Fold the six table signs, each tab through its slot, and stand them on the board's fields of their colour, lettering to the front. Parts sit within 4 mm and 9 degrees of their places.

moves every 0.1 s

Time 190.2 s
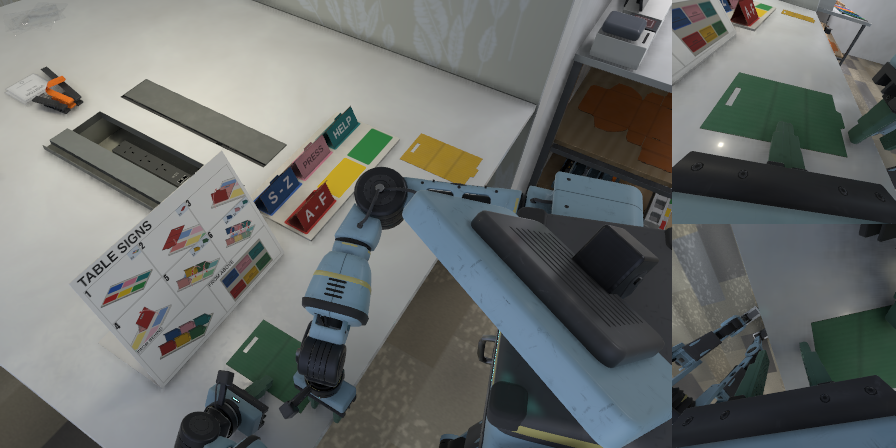C550 R495786363503600498417503555044e520700430 L463783379547549573584501446000e501752296

R490506507 L500511500
R483503512 L501512498
R483503512 L500514498
R489502507 L499516499
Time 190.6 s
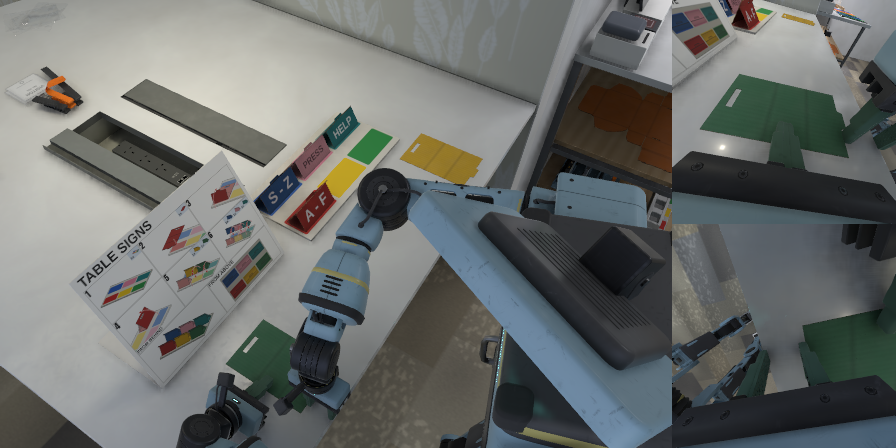C550 R492786364504600497416505554041e520701430 L463783379547548574584502446000e502752297

R490496507
R489488507
R487479508e500483504
R484476510501500502500
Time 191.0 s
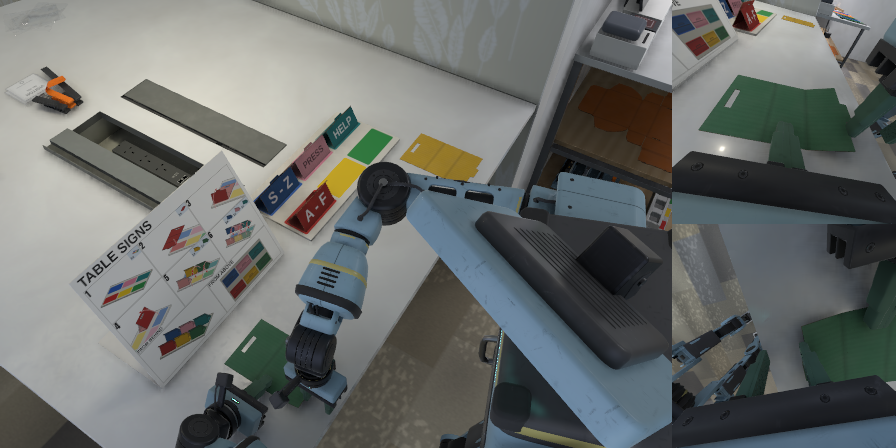C550 R490780366504600498416505554042e520699431 L463783380547547575584502446000e501752297

R480477513
R475482516
R465494524501499501500
R460504528
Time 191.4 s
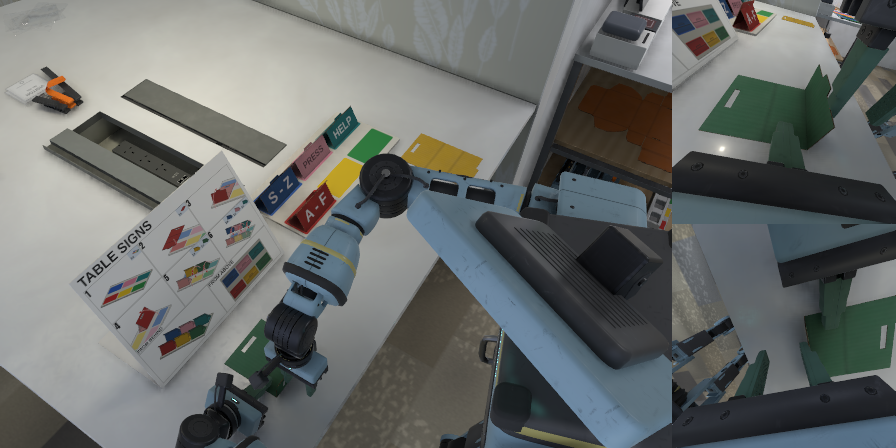C550 R479775373503600498416504553043e521695433 L463783380547547575584502446000e501752297

R469493521500499500500
R479479513500499501540e500488501
R476485518501500501540e500491500
R469501527501500501540e499504498 L503517496
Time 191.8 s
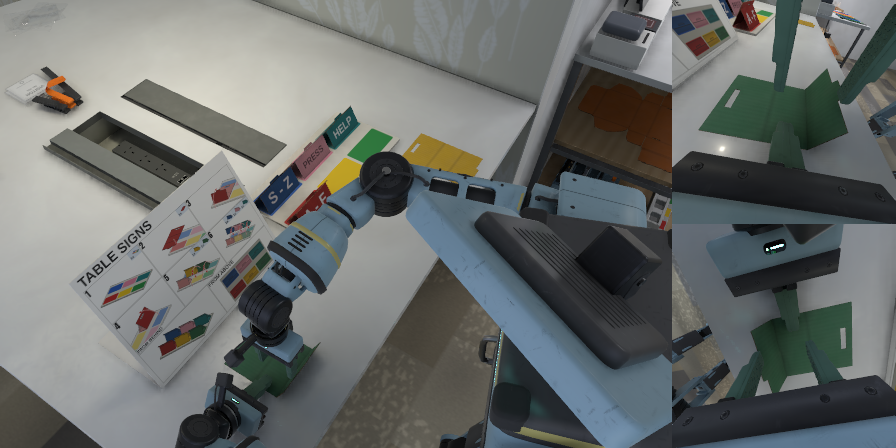C550 R469771381503600499415503553066e521694433 L463783380547547575584502446000e501752297

R465517532500500500540e499515495 L505518495495499500500
R466524531500500500536 L509519493495498500500
R476530522 L508519493
R485531511
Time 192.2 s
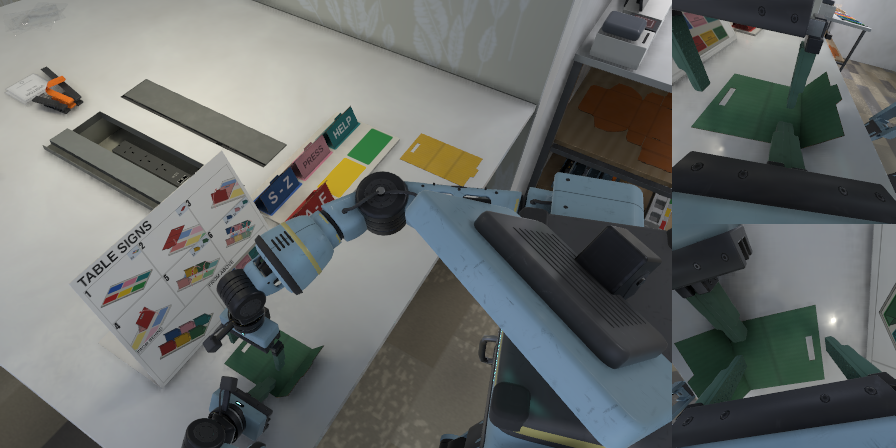C550 R457781392503600499415503553110e520703429 L465783378546546576585502447000e503755294

R492524504
R498514500
R507506495
R516503490
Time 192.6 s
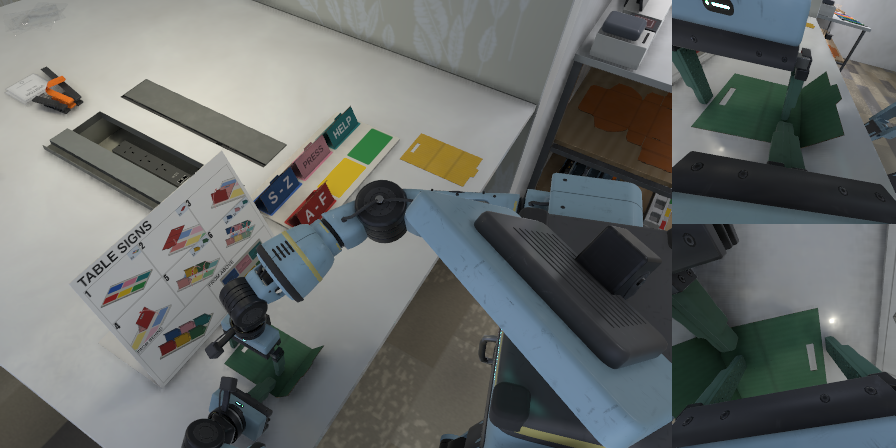C550 R458786392501600499415501553110e520707428 L465783378546546576585502447000e503755294

R514503491
R508501493
R505495494
R505486494e499488503
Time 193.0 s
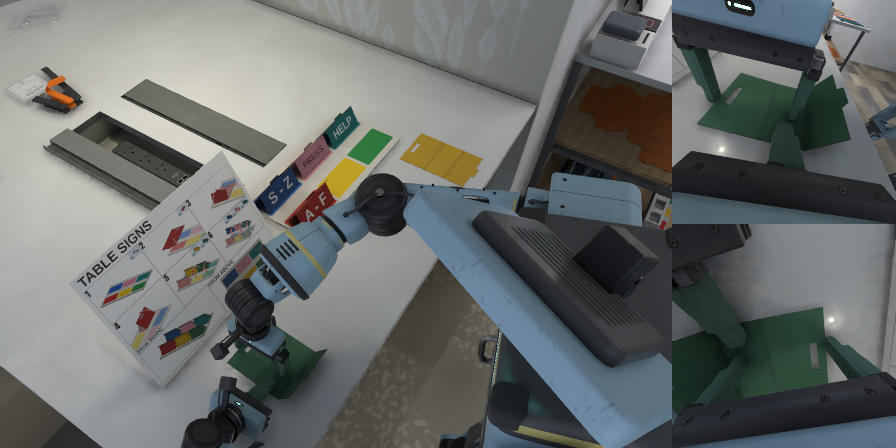C550 R460785391501600500416501554110e521706431 L465783378546546576585502447000e503755294

R509471490496499495500e500482504
R515463487494499492500e501481506
R521465483494498492500e502483509
R525475482496499493500e502487510 L503518497
